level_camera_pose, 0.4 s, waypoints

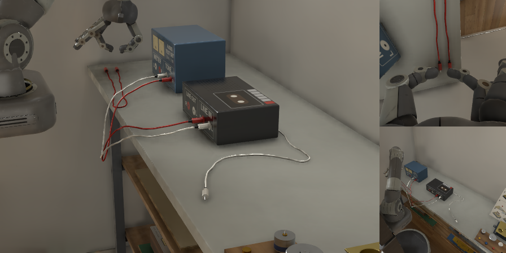R -244 491 2021, -15 99 8, -99 -14 -8, 18, tips 0 -22 157, 30 124 157, 0 20 160, -30 124 157. Base. Camera 571, 0 35 94, 100 1 0
R439623755485599508401486492018t500500500i500500500m500500500r500500500 B500500500

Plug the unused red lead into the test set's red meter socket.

R439626759484599505412488455018m500501500
